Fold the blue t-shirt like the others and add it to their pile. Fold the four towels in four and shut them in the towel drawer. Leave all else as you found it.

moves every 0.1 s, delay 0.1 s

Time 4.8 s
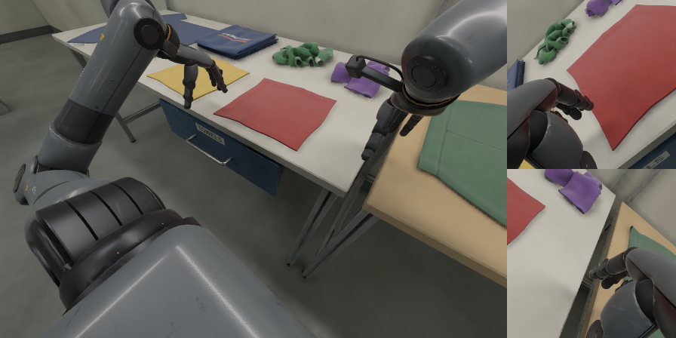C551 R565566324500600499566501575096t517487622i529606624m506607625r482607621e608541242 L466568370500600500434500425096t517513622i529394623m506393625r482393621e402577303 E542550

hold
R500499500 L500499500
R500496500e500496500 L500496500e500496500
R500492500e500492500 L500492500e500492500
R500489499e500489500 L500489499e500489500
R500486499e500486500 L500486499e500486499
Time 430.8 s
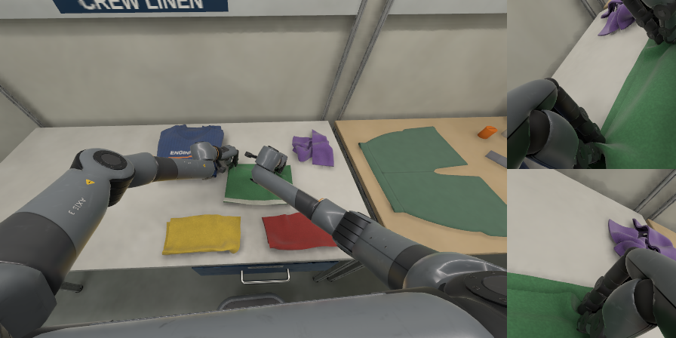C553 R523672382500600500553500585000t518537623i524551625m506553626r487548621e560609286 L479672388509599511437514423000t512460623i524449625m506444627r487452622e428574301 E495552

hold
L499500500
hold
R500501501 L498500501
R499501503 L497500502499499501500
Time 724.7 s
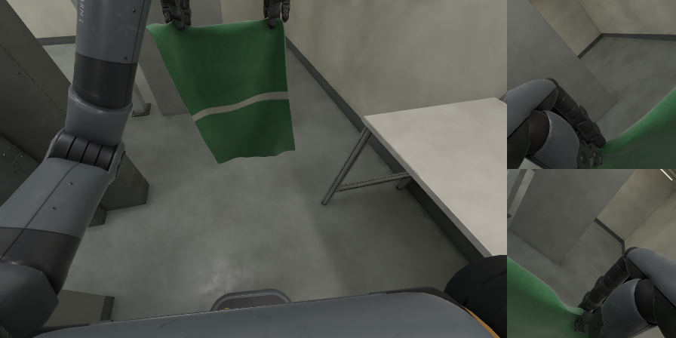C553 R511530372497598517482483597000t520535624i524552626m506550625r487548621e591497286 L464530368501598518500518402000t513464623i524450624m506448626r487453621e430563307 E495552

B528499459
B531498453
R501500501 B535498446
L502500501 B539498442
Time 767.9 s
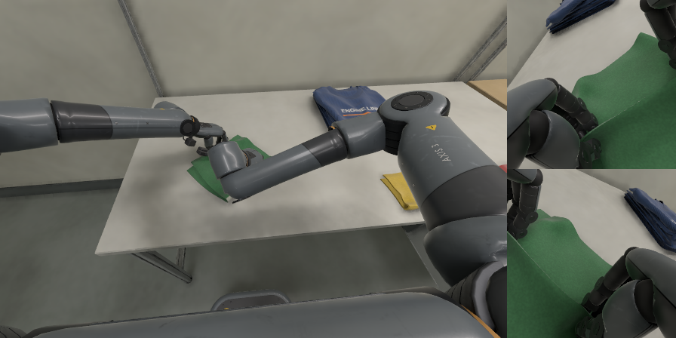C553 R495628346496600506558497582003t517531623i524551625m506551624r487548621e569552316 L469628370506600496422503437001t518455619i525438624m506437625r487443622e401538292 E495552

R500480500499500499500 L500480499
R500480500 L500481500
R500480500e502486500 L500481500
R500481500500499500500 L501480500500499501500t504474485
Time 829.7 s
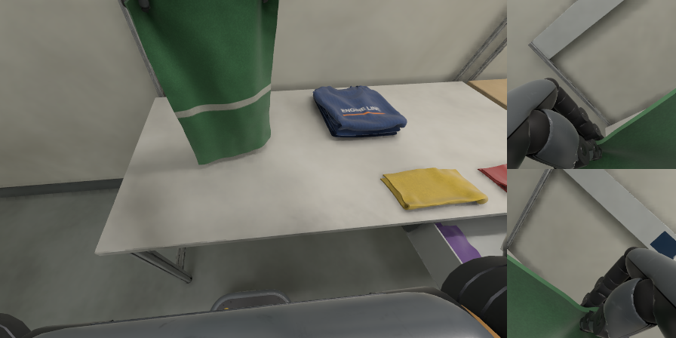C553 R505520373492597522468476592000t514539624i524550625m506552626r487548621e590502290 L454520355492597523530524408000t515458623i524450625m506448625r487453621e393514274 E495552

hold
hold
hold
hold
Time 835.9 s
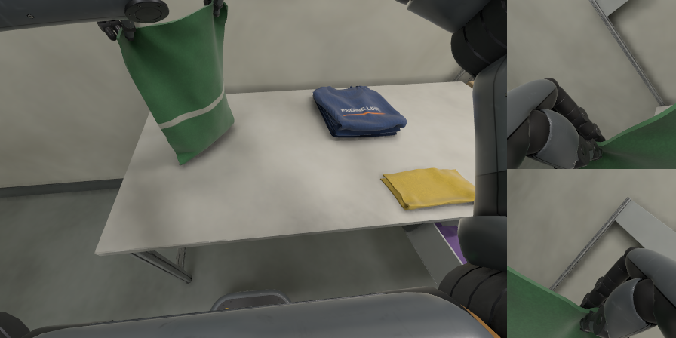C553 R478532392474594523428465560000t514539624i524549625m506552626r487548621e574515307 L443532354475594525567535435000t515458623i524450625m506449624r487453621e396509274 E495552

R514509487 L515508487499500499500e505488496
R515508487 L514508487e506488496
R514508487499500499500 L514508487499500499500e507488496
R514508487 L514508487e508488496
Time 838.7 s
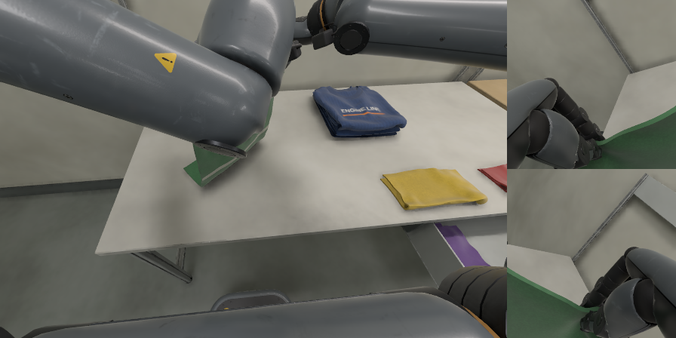C553 R510555363479596518426472562000t514539624i524549625m506552626r487548621e609519284 L475555325480596520569528433000t515457623i524450625m506449625r487453621e419487271 E495552

hold
hold
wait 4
R502502498 L502502498
R504505496 L505505496499500499500
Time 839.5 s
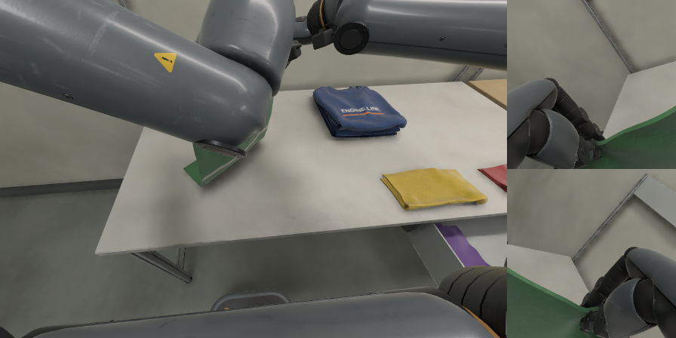C553 R510555363479596518426472562000t514539624i524549625m506552626r487548621e609520284 L475555325480596520569528433000t515457623i524450625m506449625r487453621e419487271 E495552

R507509494499500499500 L507509493
R509512492 L509512492499500499500
R510514490499500498500 L511514491499500498500
R510516490499500498500 L511516490498500498500
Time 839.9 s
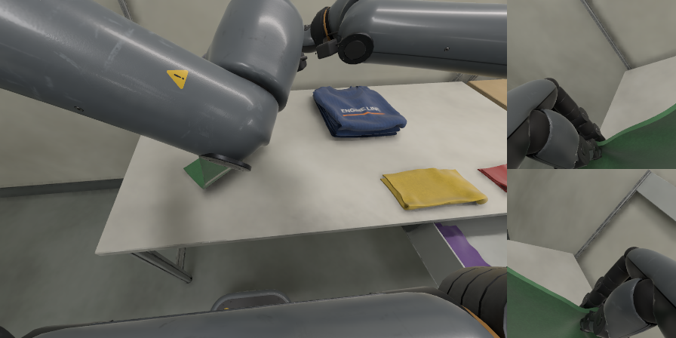C553 R513560360480596517426474562000t514539624i524549625m506552626r487548621e612521281 L478560322482597518569526433000t515457623i524450625m506449625r487453621e422487273 E495552

R510517490498500498500 L511517490
R510517490 L511517491498500499500
R511517490498500498500 L511517490498500498500
R511517490498500498500 L511516490498500497500
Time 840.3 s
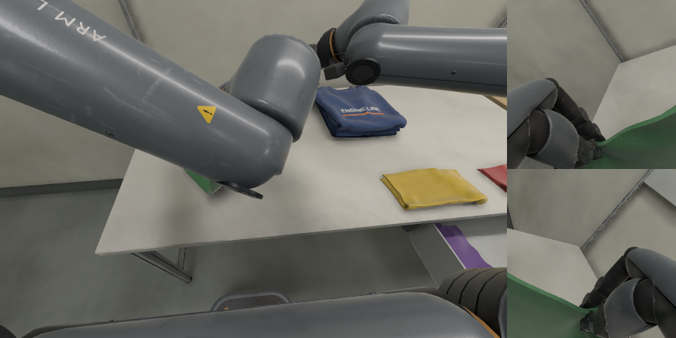C553 R518567356483597515426477563000t514539624i524549625m506552626r487548621e615523276 L483567317484597516570523432000t515457623i524450625m506449625r487453621e428488277 E495552

R511517489498500498500 L511517489498500498500e514501506
R511518490498500497500 L511518489498500498500e515501506
R510518491498500497500 L510518492498500498500
R507519494498500497500 L507519494497500497500
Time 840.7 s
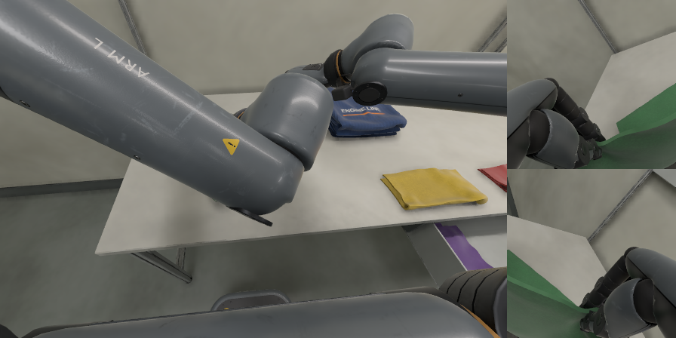C553 R523575351486598512425482563000t514539624i524549625m506552626r487548621e617524273 L489575312487598513570518431000t515457623i524450625m506448625r487453621e433489281 E495552

R502521498497500496500 L503521498496500496500
R498523501495500495500 L499522501495500495500
R496522504494500494500e491500518 L495522504494500494500
R494519505494500493500 L493519506494500493500
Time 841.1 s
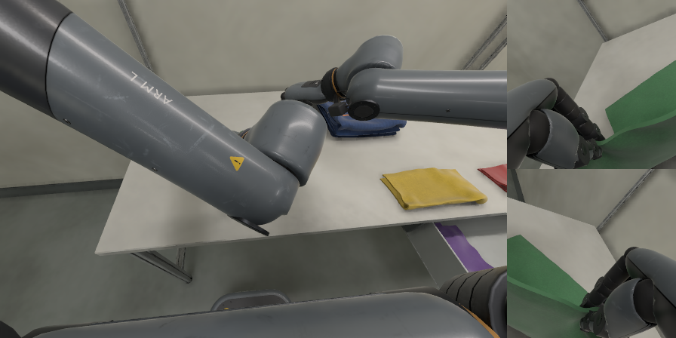C553 R524585350492600506424490564000t514539624i524549625m506552626r487548621e615525277 L490584312493600507571510430000t515457623i524450625m506448625r487453621e432493285 E495552

R492513507495500494500 L492514507494500494500
R489509508496500494500 L490509508494500495500
R486506511496500494500 L486507511495500494500
R483505514496500495500 L483506514496500494500
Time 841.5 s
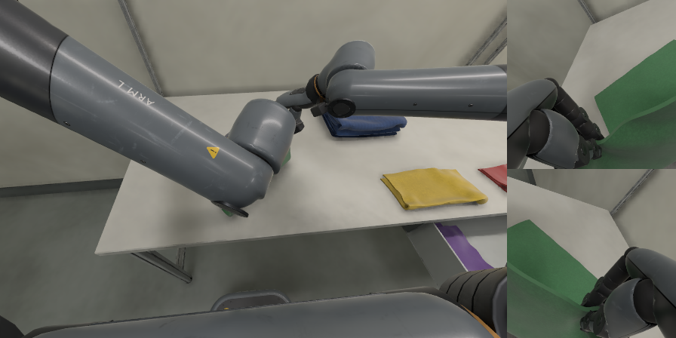C553 R521590353502600498424502565000t514540624i524549625m506552626r487548621e608525288 L486590315502600498571497430000t515457623i524450625m506448625r487453621e422498285 E495552

R481503516496500495500 L482504516496500495500
R482502516496500495500 L482502516496500496500e480505493
R486501513497500497500 L485501513497500497500
R490500509499500498500 L489500509498500498500
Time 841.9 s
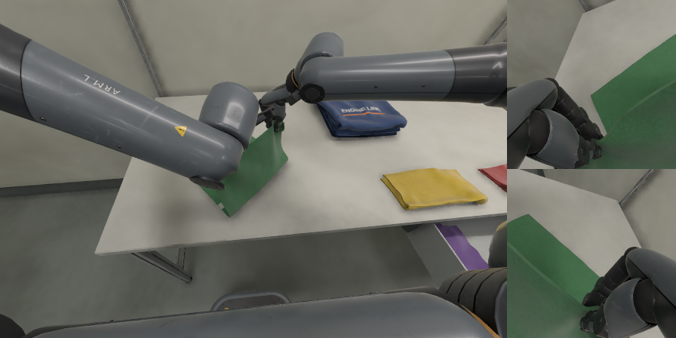C553 R514592360509599492424512564000t514540624i524549625m506552626r487548621e599525298 L479592321509599492571488430000t515457623i524450625m506448625r487453621e413501282 E495552

R495500504 L495500504
R499500501500500500500
R501500500
hold
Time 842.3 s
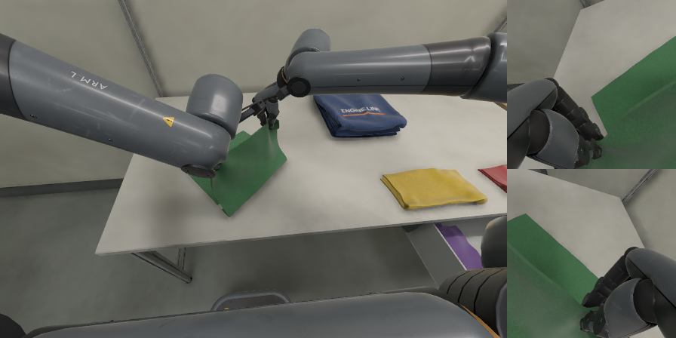C553 R512592362510599491424514564000t514540624i524549625m506552626r487548621e597526299 L477592323510599491570486430000t515457623i524449625m506448625r487453621e411501282 E495552

hold
hold
hold
hold
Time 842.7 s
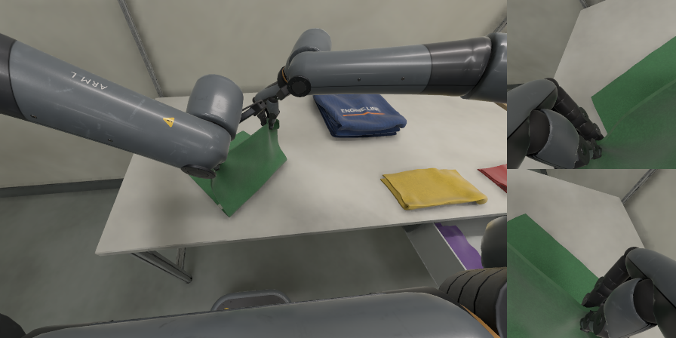C553 R512592362510599491424513564000t514540624i524549625m506552626r487548621e597526299 L477592323510599491570486430000t515457623i524449625m506448625r487453621e411501282 E495552

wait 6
Re502508501
Re505522503
Re507530503
Re504532504
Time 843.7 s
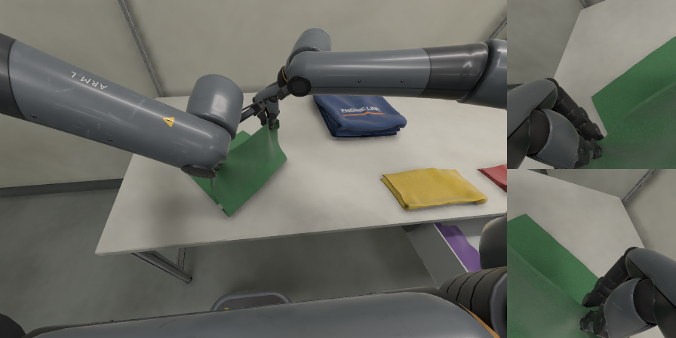C553 R511592361510599491424514564000t514540624i524549625m506552626r487548621e599533300 L477592323510599491570486430000t515457623i524449625m506448625r487453621e411501282 E495552

Re502533504
Re501533503
R500499500e499535502 Le500500500
Re497536502
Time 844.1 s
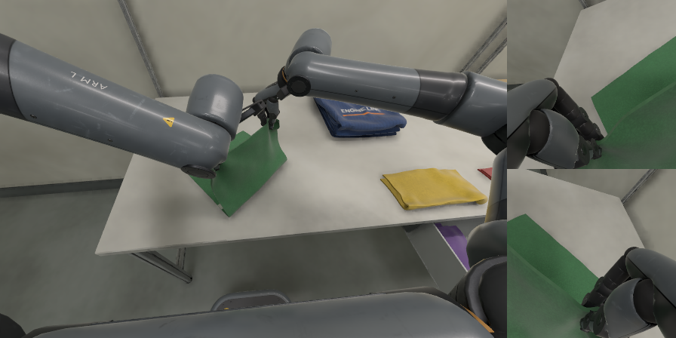C553 R511592361510599491424514564000t514540624i524549625m506552626r487548621e600548301 L477592323510599491570486430000t515457623i524449625m506448625r487453621e411501282 E495552

R501500500e495537501
Re491540501
R500500500500501500500e487540501
R500500500e484540500
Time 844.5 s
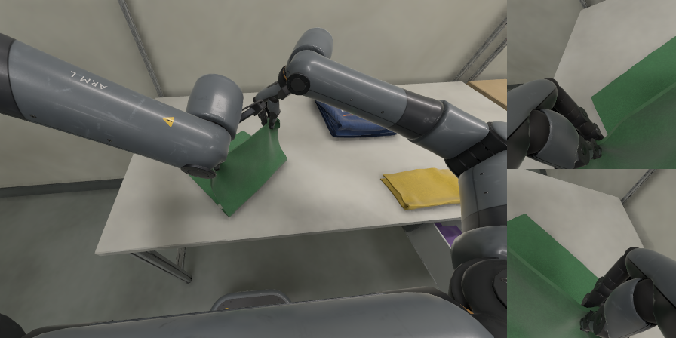C553 R511592361510599491424513564000t514540624i524549625m506552626r487548621e596565301 L477592323510599491570486430000t515457623i524449625m506448625r487453621e411501282 E495552

Re480539500
R500501500e476538499
R501501501e472536498
Re469535497
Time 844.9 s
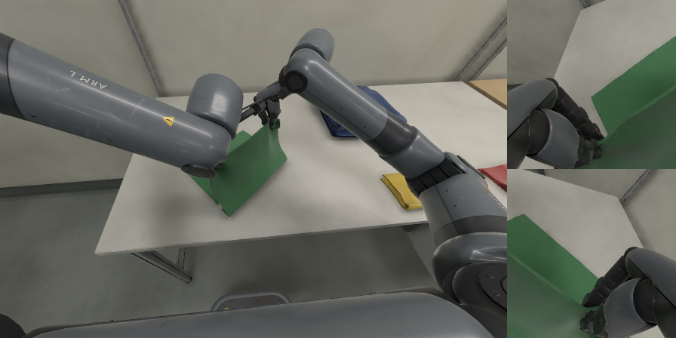C553 R511592362510599492424513564000t514540624i524549625m506552626r487548621e587582300 L477592323510599491571486430000t515457623i524449625m506448625r487453621e411501282 E495552

Re466532496
R500500499500500499500e463528496
Re464523496 L500500501
R497502502499500499500 L498501503499500499500
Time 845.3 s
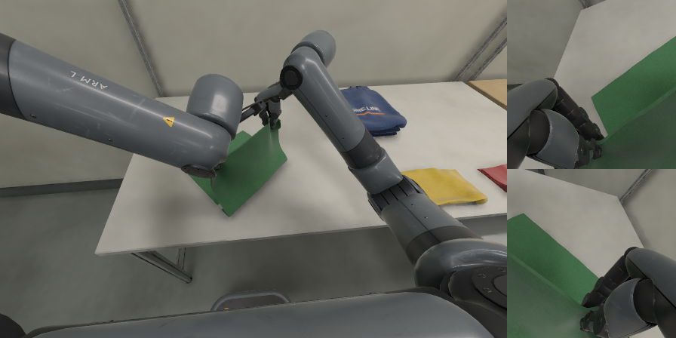C553 R512592362510599491424513564000t514540624i524549625m506552626r487548621e572595298 L477592323510599491571486430000t515457623i524449625m506448625r487453621e411501282 E495552

R495503505499500498500 L496502505498500499500
R494503507499500497500e492495506 L493504508498500499500
R492505509498500497500 L491505510498500498500
R490506511498501497500 L489506512498500497500
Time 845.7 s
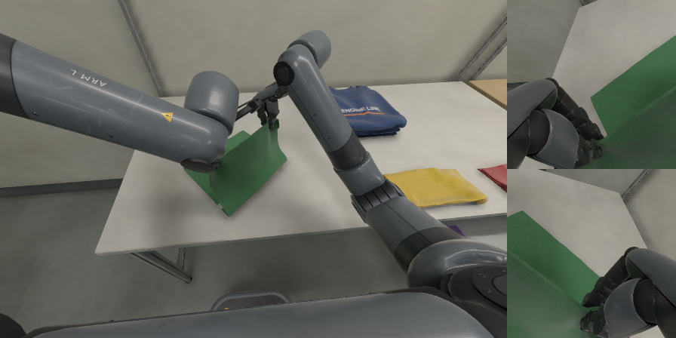C553 R510593364513599489425516564000t514540624i524549625m506552626r487548621e567594300 L475593326511599488570484431000t515456623i524449625m506448625r487453621e409503282 E495552

R489507512498501497500 L489508513497501497500
R489508512498500497500 L489508513497501497500
R490508513498500497500 L489509513497500497500
R490509512497501497500 L489509513497500497500
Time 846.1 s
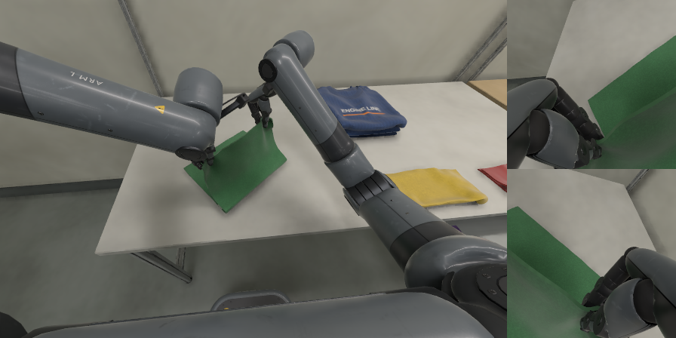C553 R506596369517597486426522564000t514540624i524549625m506552626r487548621e563590304 L470596331516597484569477431000t515456623i524449625m506448625r487453621e405507282 E495552

R490509512497501497500 L489509513498500497500
R490509511498501497500 L489509513498501498500
R491509511498501497500 L490510512497501498500
R491510511498501498500 L490510512497500497500
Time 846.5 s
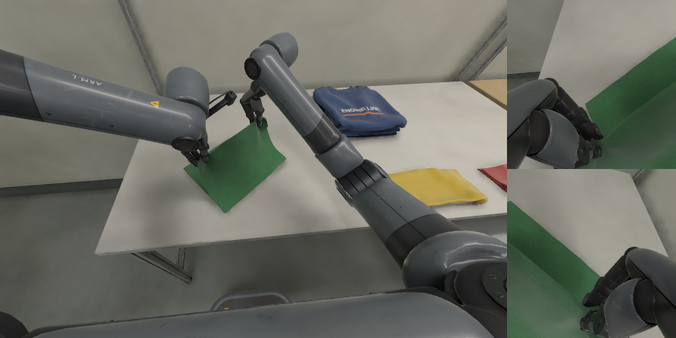C553 R501600374521596481428529564000t514540624i524549625m506552626r487548621e558586307 L466601337519596480567472431000t515456623i524449625m506448625r487453621e403511282 E495552

R491511511498500498500 L490511512498500497500e498505502
R492511511499500498500 L490511511498501498500
R492511510499501498500 L491511511498501498500
R492512510499501498500 L491512511498500498500
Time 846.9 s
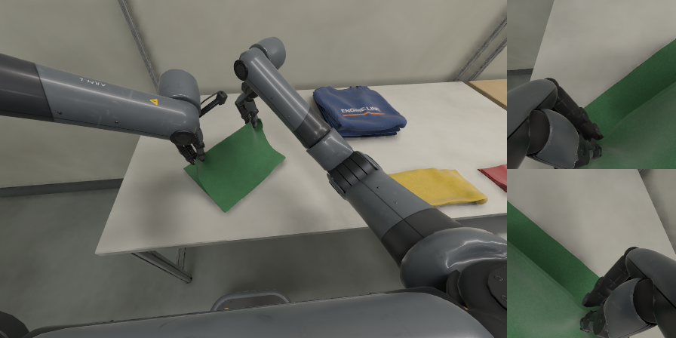C553 R498605379525594478430533563000t514540624i524549625m506552626r487548621e553582309 L462606342523594476566467432000t515456623i524449625m506448625r487453621e402513283 E495552

R492512510499500498500 L491512511498500498500
R492513510498500498500 L491513511498501498500
R492513509498501498500 L491513511499501498500
R492513509499501498500e488488504 L491513510499501498500
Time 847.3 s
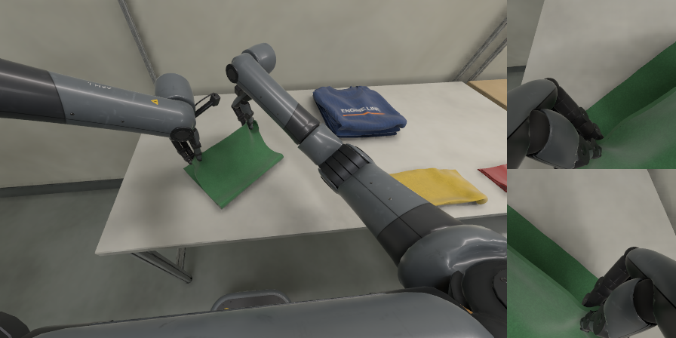C553 R495611384527593474432537563000t514540624i524549625m506552626r487548621e546578311 L458611347525593473564463433000t515456623i524449625m506448625r487453621e401517285 E495552

R492514509499500498500e489485505 L492513510498501498500
R493514509499501498500e487486504 L492513510
R493514509499501499500 L492514510499500499500
R492514508499500499500 L493514509499500499500
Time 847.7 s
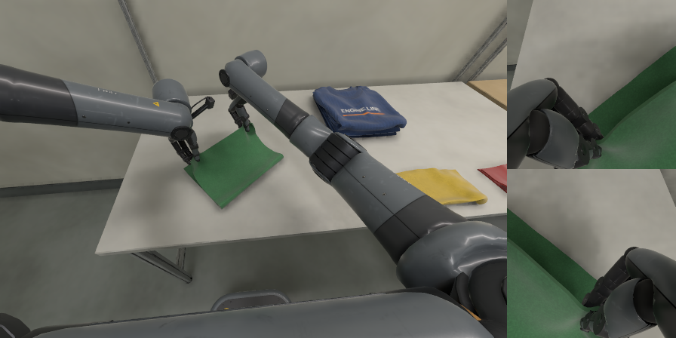C553 R491617388530591472434541563000t514540624i524549625m506552626r487548621e540571312 L454617351527592470562460433000t515456623i524449625m506448625r487453621e401521287 E495552

R493514508 L492514508
R493514507 L493513508500501499500
R493512505500500500500 L494511507
R491508502500499500500e474474495 L496508505
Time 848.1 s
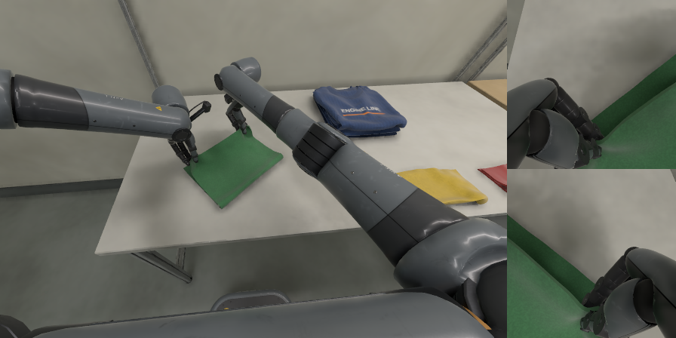C553 R489623391530591471434542562000t514540624i524549625m506552626r487548621e528563311 L451623355529591469561458433000t515456623i524449625m506448625r487453621e402525289 E495552

R494504501501499499500e490482499 L497506502
R503502504501501499500e501489501 L498503502500500500500e502500504
R505502503500502500500e502494500 L500501501e502498503
hold
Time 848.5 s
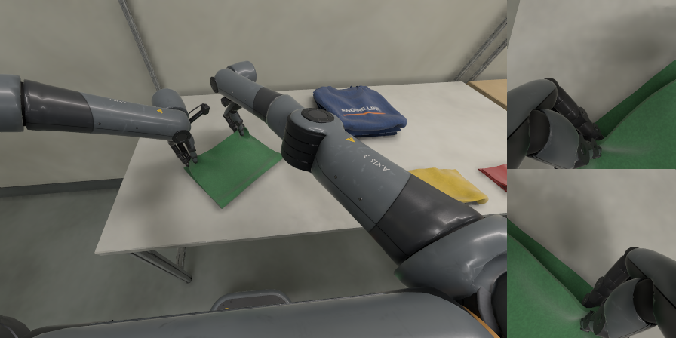C553 R488625392531591472435542563000t514540624i524549625m506552626r487548621e525557311 L450625356529591469561458433000t515456623i524449625m506448625r487453621e403525290 E495552

hold
R500500500500500500500
R500500500 L499500500499500500500
hold
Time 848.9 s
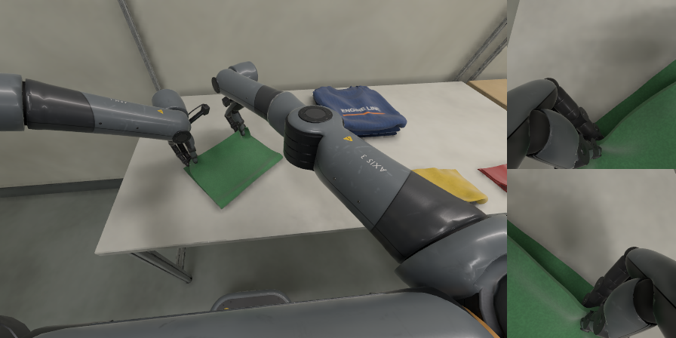C553 R488625392531591471435542563000t514540624i524549625m506552626r487548621e526557311 L450625356529591469561458433000t515456623i524449625m506448625r487453621e403526290 E495552

L501500500
hold
hold
hold
R499500501501500501500e506500504 L500500500501500501500
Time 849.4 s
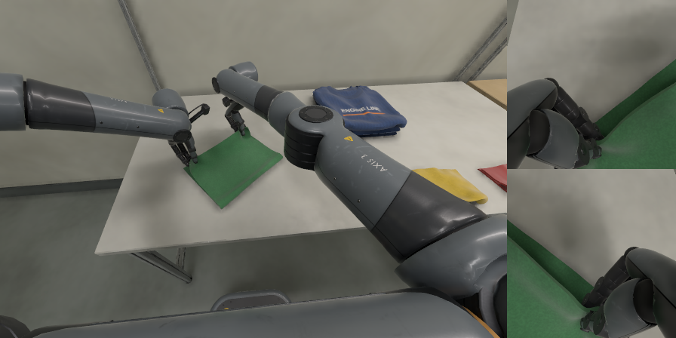C553 R488625392531591471435542563000t514540624i524549625m506552626r487548621e526557311 L450625356528590468561457433000t515456623i524449625m506448625r487453621e403526290 E495552

R498501503502500503500e516502507 L500500501503500503500
R499501503502500504500e522501509 L500500502504501503500
R499501502502500504500 L500500501503501503500
R498500502503500503500 L499500501503500503500
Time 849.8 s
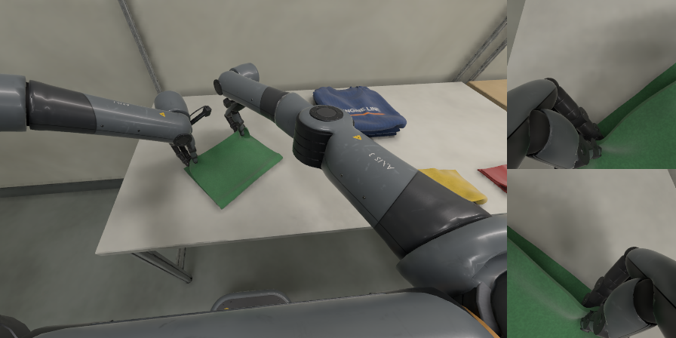C553 R487626393527593474433538564000t514540624i524549625m506552626r487548621e534558314 L450626357525593472562463431000t515456623i524449625m506448625r487453621e403525290 E495552

R498500502503500503500 L499500501503500503500
hold
hold
hold
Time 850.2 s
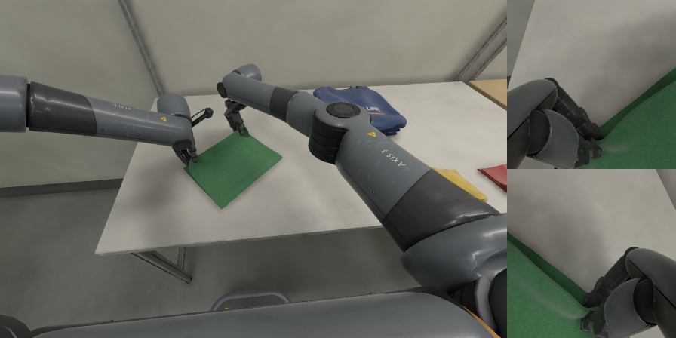C553 R486626394524594476432534565000t514540624i524549625m506552626r487548621e538558315 L450626357522594475563467430000t515456623i524449625m506448625r487453621e403525291 E495552

hold
R500499500501500501500
Rt507533482i499483491m500491494r500506501 L499499500501500501500t506471485i499517492m500507496r499494501
R501499499501500501500t504504497i501510502m500512500r498522503 Lt503501499i501493501m500487500r498478502
R500499499501500501500t502473501i503533502m500530501r497531501 L500499500501500501500t501529502i503468502m500472501r497467502
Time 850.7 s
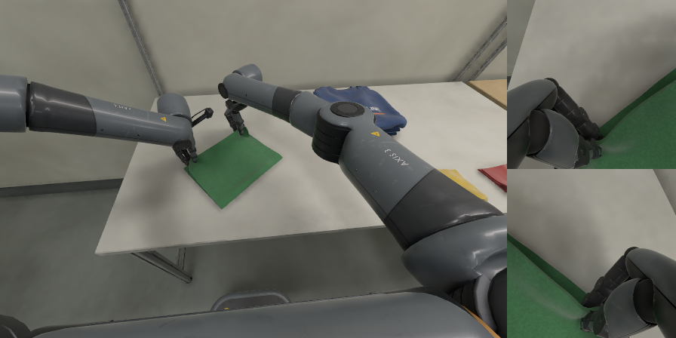C553 R486626394523595477432532565000t514540624i524550625m506554626r487551622e541558316 L449626358521595476563468430000t515456623i524449625m506447625r487449622e403525290 E495552

R500499500501500501500t502465500i503532500m500532499r497531499 L500499500501500501500t502539501i503465499m500468499r497469499
R499499500501500501500t502465500i502524498m500523498r498518498e507504500 L500499500501500501500t501536500i503472498r498482498
R500498500501500501500t501484499i501513498r499510498e508504500 L500500500502500501500t501517499i501488498m500489499r499491498
R501499500501501501500t500496499i501506499e507501500 L500499500t500505499i500497499
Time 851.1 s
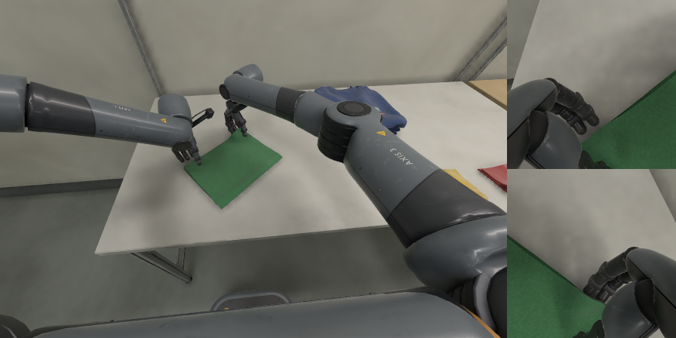C553 R486625394521595479431530566060t517507624i527583625m506586625r484584622e544558316 L449625358520595477564470429062t517493624i527414625m506414625r484416622e403524290 E495552

R500499499501500501500 L500499500501500501500
R500499499501500502500r500501500 Lt500499500r500499500
L499500499501500501500
R501499500501500501500
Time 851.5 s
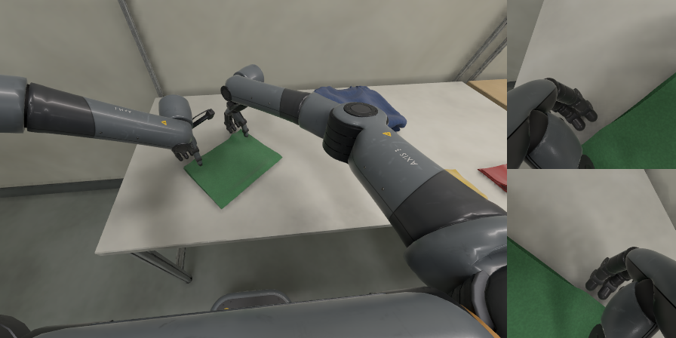C553 R486625394519596480431528567064t517506623i527587624m506587624r484587621e547559317 L449625358518596479564472429065t517494624i527413624m506413625r484413621e403524290 E495552

R499499499502500501500 L500499500501500501500
R500498500 L500498500501500501500
R501494500502501502500 L501494500502501501500
R501490500503502503500 L501490499503502502500
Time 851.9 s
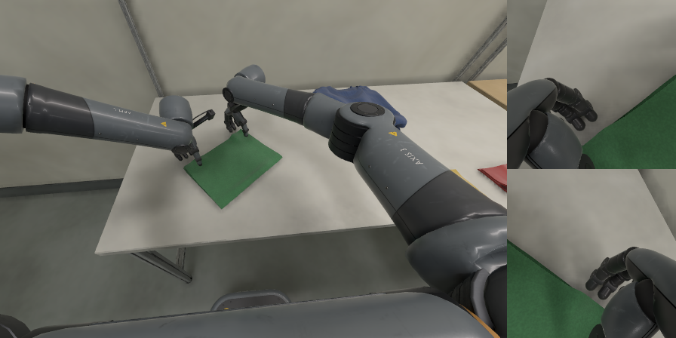C553 R486624394518597482431525568064t517506623i527587624m506587624r484587621e550559317 L449625358517597481564474428064t517494624i527413624m506413625r484413621e403523290 E495552

R501485499504504504500 L502485498504504503500
R502480498506505506500 L503481498505506504500
R503479497507506506500 L503480498505507504500e498488493
R503480497506507506500 L504481498505508504500e499488493
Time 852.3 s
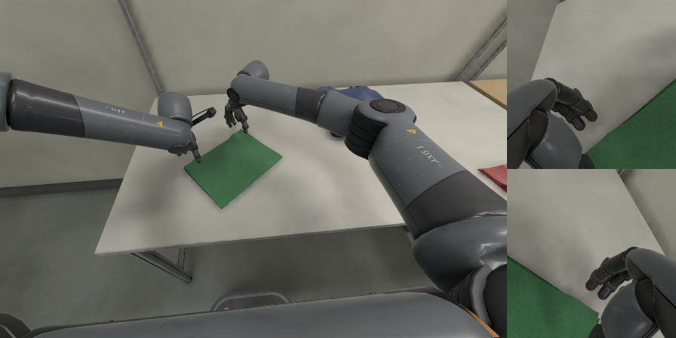C553 R487618394510599489434515573064t517506623i527587624m506587624r484587621e562557317 L450618357511598486560482422064t517494624i527413624m506413625r484413621e402520287 E495552

R503482495505508505500 L504482499505510503500
R505484494504509503500 L504485500504512502500
R507486491503510502500 L504486501503513502500
R510487489503510502500 L505486501503513502500
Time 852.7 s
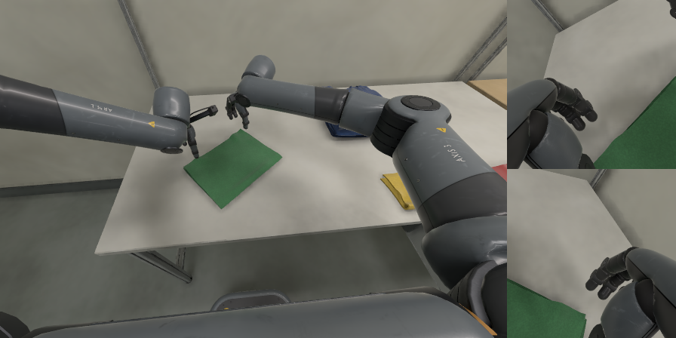C553 R488610392504600496443505582064t517506623i527587624m506587624r484587621e571555315 L451610358505600492547491412064t517494624i527413624m506413625r484413621e400516283 E495552

R512487487503510502500 L506487501504513501500
R514489486503510502500e521494494 L506489502504512501500
R514492485503509502500 L505491502503511502500
R513494486502508502500 L505494502503510501500
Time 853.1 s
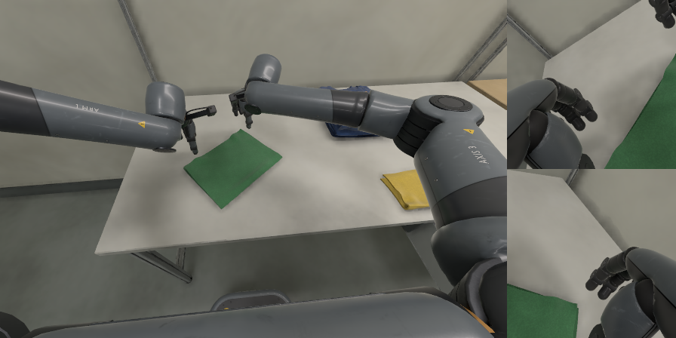C553 R493605386500600501457499590064t517506623i527587624m506587624r484587621e581553312 L453605359501600497530497405064t517494624i527413624m506413625r484413621e398515281 E495552

R510497488501506501500 L504497502503508501500
R507498491501504501500 L503498502502506500500
R504499496
R501500499 L500500500500501500500
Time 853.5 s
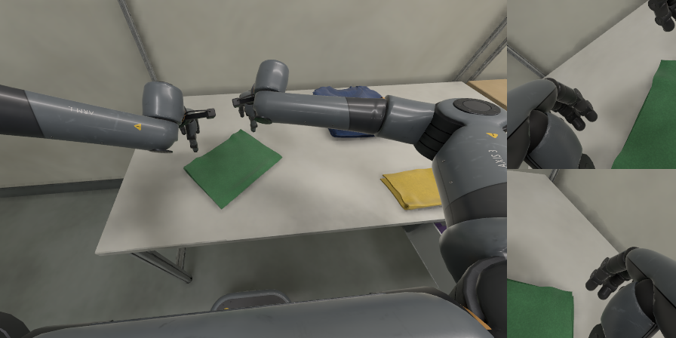C553 R497604381498600504464496593064t517506623i527587624m506587624r484587621e586553310 L455604360500600500519500402064t517494624i527413624m506413625r484413621e397516280 E495552

R500500500500500500500
hold
hold
R501500496500502500500t500501500i500499500m500499500r500499500 L500499502500502500500t500499500i500501500r500501500
